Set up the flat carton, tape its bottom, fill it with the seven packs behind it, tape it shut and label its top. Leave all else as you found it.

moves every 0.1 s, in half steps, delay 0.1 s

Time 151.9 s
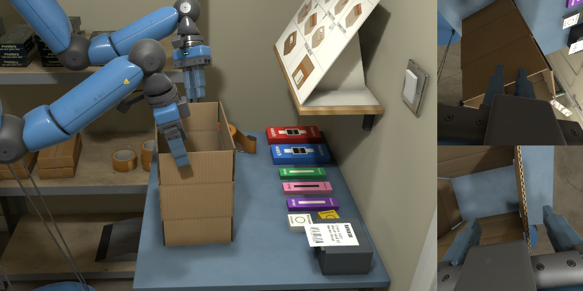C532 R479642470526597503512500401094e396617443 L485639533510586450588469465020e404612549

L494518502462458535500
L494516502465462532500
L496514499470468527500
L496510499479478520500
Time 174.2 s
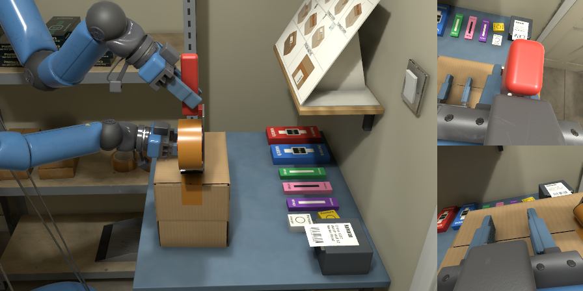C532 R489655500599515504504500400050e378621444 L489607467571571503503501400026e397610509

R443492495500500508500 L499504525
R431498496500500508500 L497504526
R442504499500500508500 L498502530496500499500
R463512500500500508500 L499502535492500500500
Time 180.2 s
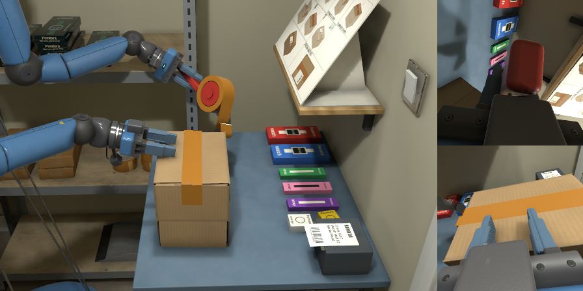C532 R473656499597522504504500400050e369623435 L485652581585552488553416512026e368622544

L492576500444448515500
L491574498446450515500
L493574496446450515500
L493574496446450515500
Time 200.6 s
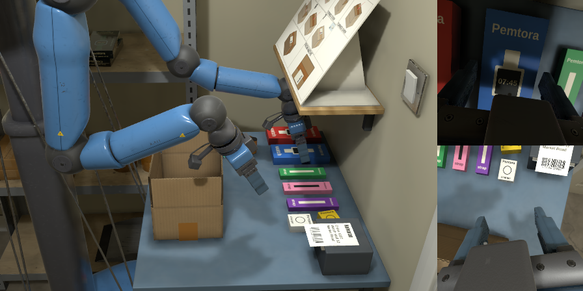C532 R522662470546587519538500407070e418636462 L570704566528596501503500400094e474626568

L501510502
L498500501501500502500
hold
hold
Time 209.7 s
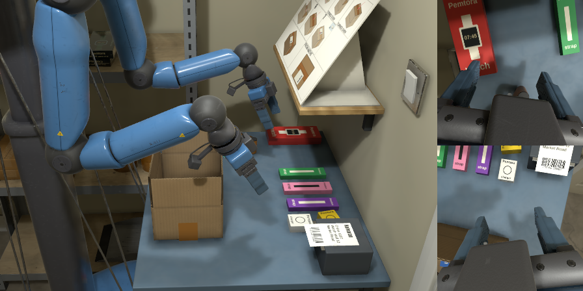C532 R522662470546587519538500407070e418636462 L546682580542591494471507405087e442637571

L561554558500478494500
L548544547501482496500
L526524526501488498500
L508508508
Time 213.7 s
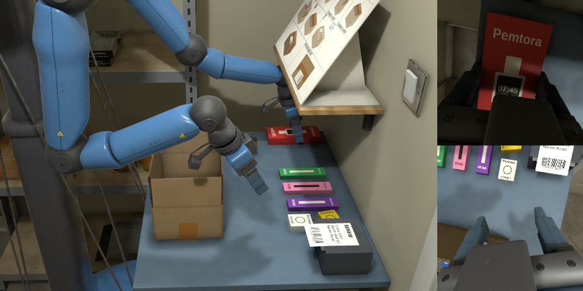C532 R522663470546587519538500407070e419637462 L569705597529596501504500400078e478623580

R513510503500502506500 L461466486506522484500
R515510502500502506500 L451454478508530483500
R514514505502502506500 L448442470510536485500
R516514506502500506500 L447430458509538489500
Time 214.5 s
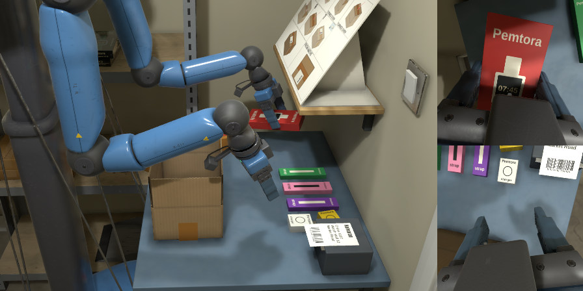C532 R529669473537591519535505407070e430638461 L549681582543590495462513408078e445636572

R518514505502502508500 L434426402505536503500
R518514505500502508500 L432428396505536503500
R518514505500502506500 L430430395503536503500
R518514505500502506500 L428434393503536503500
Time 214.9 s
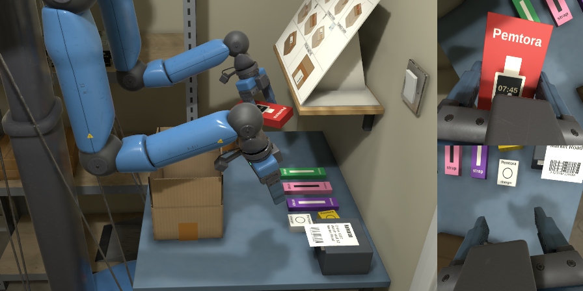C532 R533672474532593519534508406070e437638461 L535665561540591488439517423078e435637569

R518514505502502508500 L425438392503536503500
R518514505502502508500 L423446390503534503500
R518514505500502508500 L420454389501534504500
R516514506500500508500 L418466388501536504500
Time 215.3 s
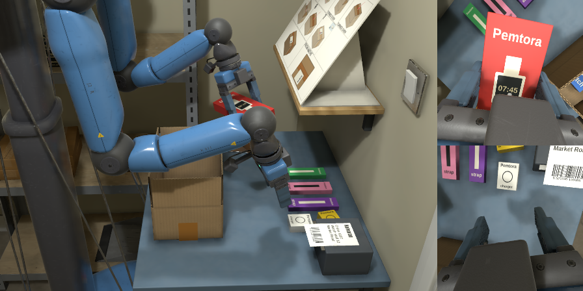C532 R537675475527594519532510406070e444637462 L518652538534592481421518442078e431638568

R516514506500500506500 L416482390501536504500
R517514508500502506500 L415498394502534506500
R517516508500504506500 L416510398502534508500
R517516510498502507500 L422528411503532510500
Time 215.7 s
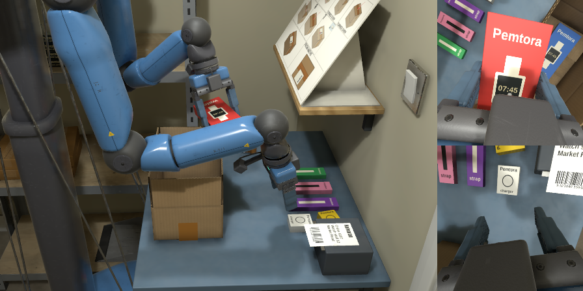C532 R541679477521596519530512405070e450636462 L500647514526593475408516464078e431638568

R515518510498502507500 L430548426503530510500
R514518513497504505500 L444574447501526512500
R512518515495504504500 L459596463502522514500
R511518516495502504500 L474612474501518512500
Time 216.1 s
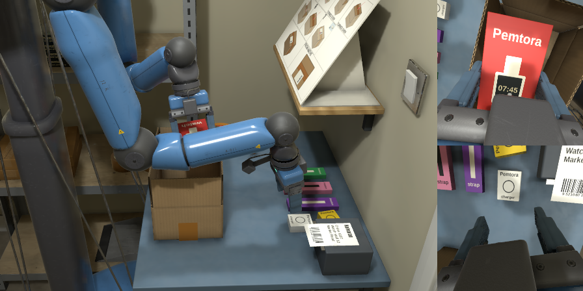C532 R545683479517597517527512405070e455635463 L485658498514595473401510486078e430638568

R510520514494502502500 L484616479501514510500
R510520514494504502500 L494612485501510510500
R508520512494504502500 L499602488500508506500
R507522511494504500500 L500574494499504502500
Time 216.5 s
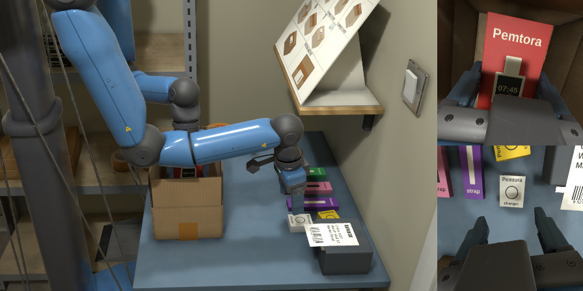C532 R547687482515598512525508403070e459634465 L481683494502596473400501497078e428638570

R506520509494504500500 L499548498
R506516507495504497500 L500530500
R505514503 L498518501
R502508499498500499500
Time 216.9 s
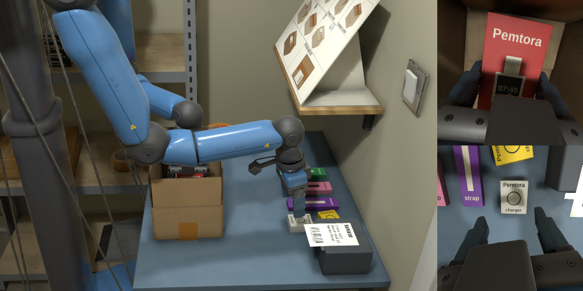C532 R549692484516598507522503403070e461633466 L481695493501596472400500499078e429638570

hold
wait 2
L500500500
R500500500
hold
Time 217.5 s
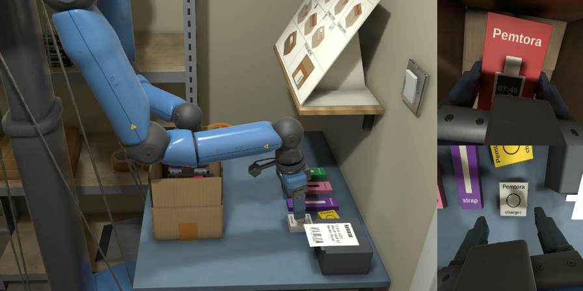C532 R549693484517598506522502402070e461633466 L481697493500596472400500499078e428638570

R501500498
hold
hold
hold
R506520500499510502500 L500498500500500500510
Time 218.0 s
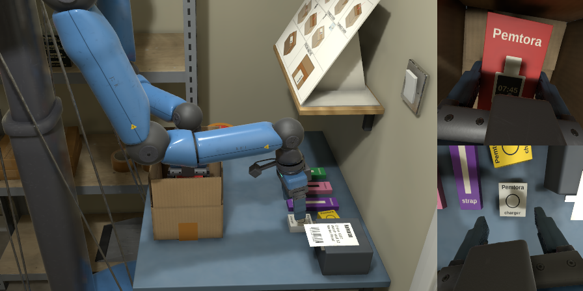C532 R549693484517598506522502402070e461633466 L481697493500596472400500499078e428638570

R515542500497520503500 L500498500500500500509
R518552499497524503500 L502498499
R519550501497522505500
R515538502498514507500
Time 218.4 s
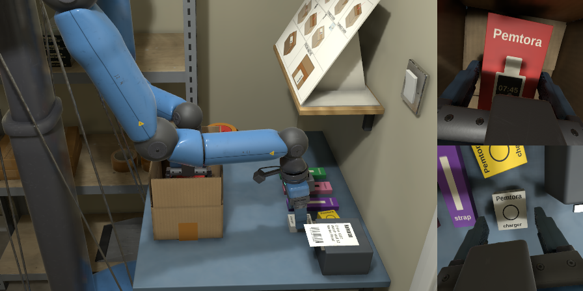C532 R552702484514599502508501400070e465632467 L481696493500596472400500499088e429638570

R511524501500504506500
R506510498499500504500
hold
hold
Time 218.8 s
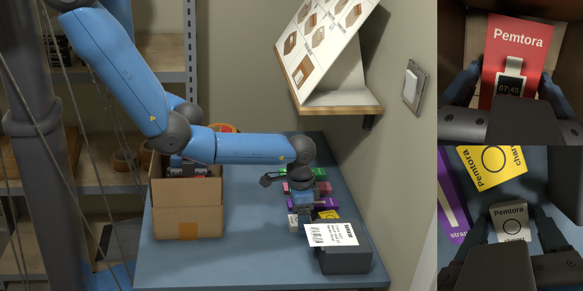C532 R555707484510599500504500400070e472628469 L481696493500596472400500499087e429638570

hold
hold
hold
R500500500500500500460 L500482500
R498500501500500500460 L500460500
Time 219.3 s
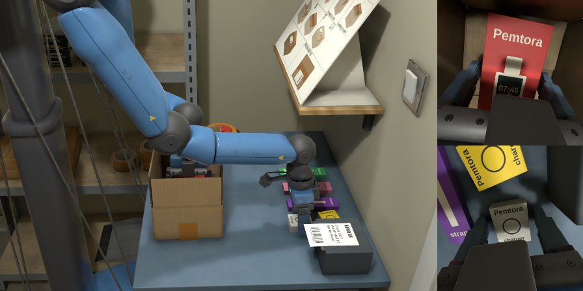C532 R555707484510599500504500400070e472628469 L481696493500596472400500499087e429638570

R498500501500500500460 L497434505501498498500
R500500500500500500460 L497410511500494494500
R500498500500500500460 L499394521499492490500
R500498500500500500490 L506388529500492485500
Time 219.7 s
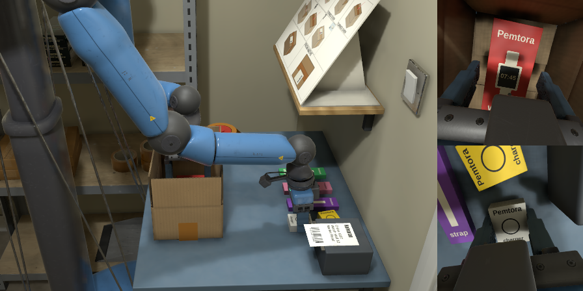C532 R555707484510599500504500400047e472628469 L481682494504596472400503497087e428638571

R500500500500500500490 L522390529501490481500
R500500500500500500490 L534400526501488479500
L525440516501492487500
L509480504501498496500
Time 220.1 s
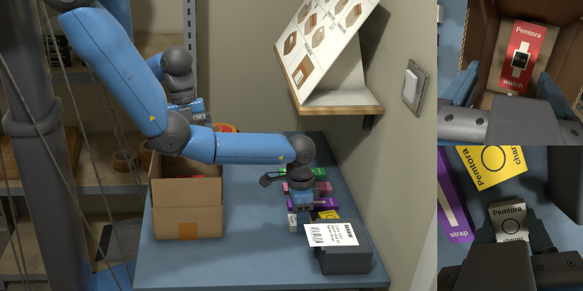C532 R555707484510599500504500400046e472628469 L485658500519594473402516489087e427638571

L502498499
hold
hold
hold
R496490501501500496500 L515494510500492500475
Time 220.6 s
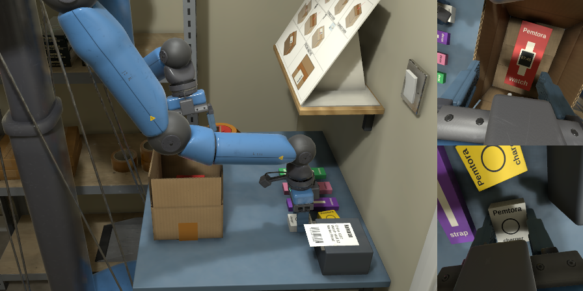C532 R555707484510599500504500400046e472628469 L486656501521594473402518488087e428638570

R490476501502498493500 L532486520498484501500
R475452499504488493500 L544482525494480502500
R461424500504478491500 L552484530495476504500
R447402504505468488500 L557484534495474504500
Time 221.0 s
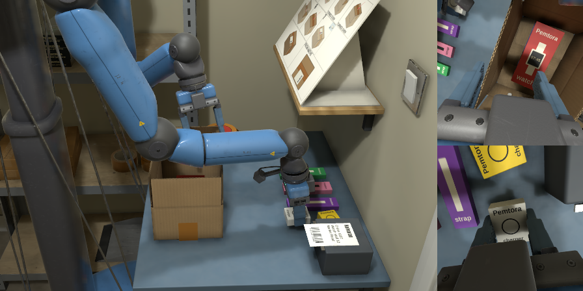C532 R551699484516599503510502401046e466631468 L494653505523594473404516476067e429638569

R436392507505462488500 L559486536494472502500
R426390512503460489500 L560490538494472502500
R418388520501458487500 L562494539495472504500
R416392527498456486500 L564500539496470501500
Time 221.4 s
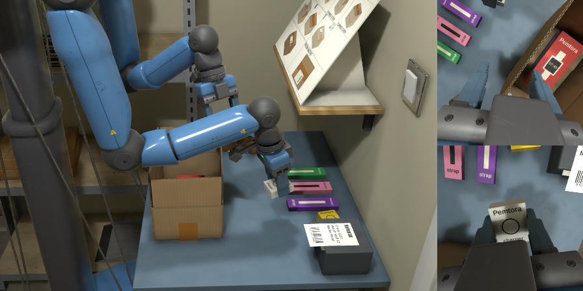C532 R536675486524597511538502407046e448636464 L507651513526593474411512456062e434638566

R413398532495456489500 L562510537496470501500
R408410535495454491500 L559522536496470501500
R405428538494454491500 L555534535498470501500
R399456542492454494500 L554542531498472499500
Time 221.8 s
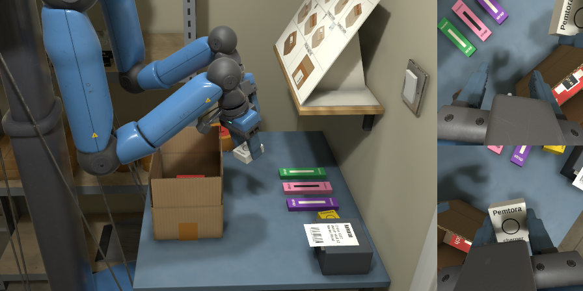C532 R516654493528594517566494425046e435638462 L521654522530593477424509436062e439637564

R399486546493454496500 L553546529498472499500
R403514549491452498500 L550550526498470499500
R414536548488452501500 L549554522498470499500
R432558547486454504500 L549556522498470499500
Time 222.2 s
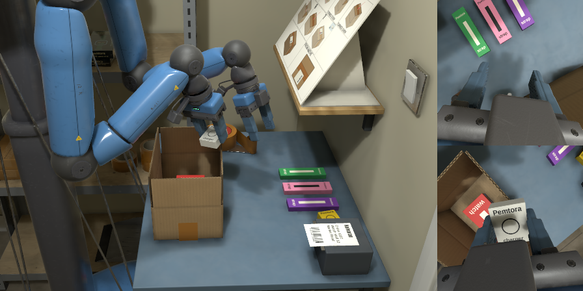C532 R495652503525595519588487454046e423637456 L533665528534592483440507421062e441637564

R454574546487456506500 L551554521498472499500
R477588544486460504500 L549556520498472499500
R493596543486464504500 L547556520498472499500
R504596538486468504500 L546554518498472499500
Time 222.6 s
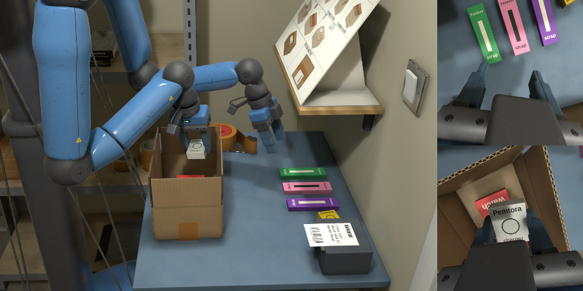C532 R486669512517597515598486485046e422636450 L544677533537592489459506409062e446636564

R510586528490474501500 L544552517498472501500
R507566517494484500500 L542548516498474499500
R502546506 L538544517499478498500
R498530501 L531540514499480498500
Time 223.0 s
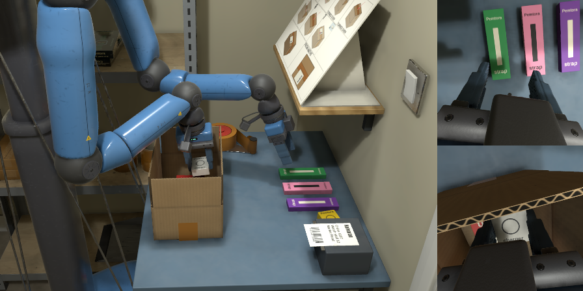C532 R488686518513599510599486501046e426637453 L554689537539592495478504403062e453634562

R498520499 L525530510498484499500
L514516505500492500500
L502504501500498500500
hold
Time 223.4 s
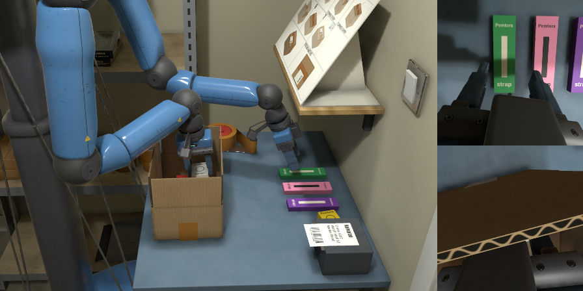C532 R488690518514599511599486501046e425637453 L558694539540592498487504401062e458633561

hold
hold
hold
R502500501500500500510 L511518503499490502500
R501500502500500500509 L521536509498482507500
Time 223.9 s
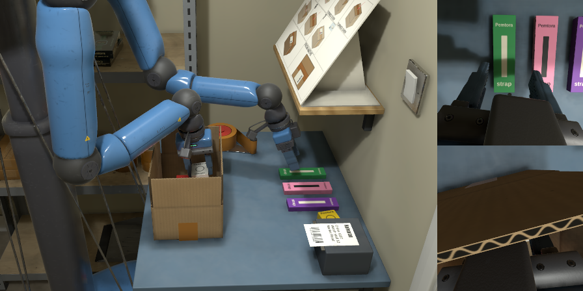C532 R488690518514599511599486501046e425637453 L558694539540592498487503401062e458633561

R500500500 L526544512496480509500
L523544510496482509500
L519534507498488509500
L511522503498496507500
